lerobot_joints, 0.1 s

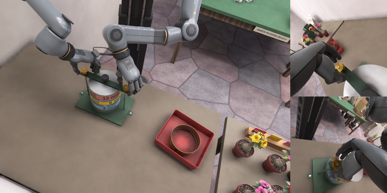R joints 30 67 -39 110 106 -81 -81, 442 -218 1001, 0 0 -100, -48 88 0, 46, tips 17 15 123, 26 78 125, 6 78 125, -15 78 121. L joints 42 7 -62 89 6 -113 109, 522 -41 1001, 0 -1 -100, -73 -69 1, 46, tips 17 -15 123, 26 -78 125, 6 -78 124, -15 -77 121. Torso joints 800. Base. Camera 1005 -62 1639, -56 13 -82, 2 99 14
{"right_j1.pos": 30.1, "right_j2.pos": 66.9, "right_j3.pos": -39.0, "right_j4.pos": 110.1, "right_j5.pos": 106.4, "right_j6.pos": -80.8, "right_j7.pos": -80.7, "right_grip.pos": 48, "right_thumb_x.pos": 16.5, "right_thumb_y.pos": 15.3, "right_thumb_z.pos": 123.5, "right_index_x.pos": 26.4, "right_index_y.pos": 77.9, "right_index_z.pos": 124.8, "right_middle_x.pos": 5.6, "right_middle_y.pos": 77.8, "right_middle_z.pos": 125.0, "right_ring_x.pos": -15.4, "right_ring_y.pos": 78.2, "right_ring_z.pos": 121.4, "left_j1.pos": 42.0, "left_j2.pos": 7.5, "left_j3.pos": -62.3, "left_j4.pos": 89.4, "left_j5.pos": 5.9, "left_j6.pos": -112.9, "left_j7.pos": 109.3, "left_grip.pos": 48, "left_thumb_x.pos": 16.9, "left_thumb_y.pos": -15.2, "left_thumb_z.pos": 123.5, "left_index_x.pos": 26.3, "left_index_y.pos": -77.6, "left_index_z.pos": 124.7, "left_middle_x.pos": 5.6, "left_middle_y.pos": -77.9, "left_middle_z.pos": 124.4, "left_ring_x.pos": -15.3, "left_ring_y.pos": -77.5, "left_ring_z.pos": 121.3, "t1.pos": 800.3, "forward.pos": 0.0, "left.pos": 0.0, "turn_left.pos": 0.0}

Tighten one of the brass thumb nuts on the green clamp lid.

{"right_j1.pos": 30.0, "right_j2.pos": 66.9, "right_j3.pos": -39.0, "right_j4.pos": 110.1, "right_j5.pos": 106.4, "right_j6.pos": -80.8, "right_j7.pos": -80.7, "right_grip.pos": 48, "right_thumb_x.pos": 16.5, "right_thumb_y.pos": 15.6, "right_thumb_z.pos": 123.5, "right_index_x.pos": 26.1, "right_index_y.pos": 78.7, "right_index_z.pos": 124.8, "right_middle_x.pos": 5.6, "right_middle_y.pos": 77.8, "right_middle_z.pos": 125.0, "right_ring_x.pos": -15.6, "right_ring_y.pos": 78.4, "right_ring_z.pos": 121.5, "left_j1.pos": 41.9, "left_j2.pos": 7.2, "left_j3.pos": -62.4, "left_j4.pos": 89.3, "left_j5.pos": 5.8, "left_j6.pos": -112.9, "left_j7.pos": 109.4, "left_grip.pos": 28, "left_thumb_x.pos": 16.9, "left_thumb_y.pos": -27.2, "left_thumb_z.pos": 123.5, "left_index_x.pos": 25.3, "left_index_y.pos": -65.6, "left_index_z.pos": 124.7, "left_middle_x.pos": 5.6, "left_middle_y.pos": -65.9, "left_middle_z.pos": 124.4, "left_ring_x.pos": -14.3, "left_ring_y.pos": -65.5, "left_ring_z.pos": 121.3, "t1.pos": 800.3, "forward.pos": 0.0, "left.pos": 0.0, "turn_left.pos": 0.0}
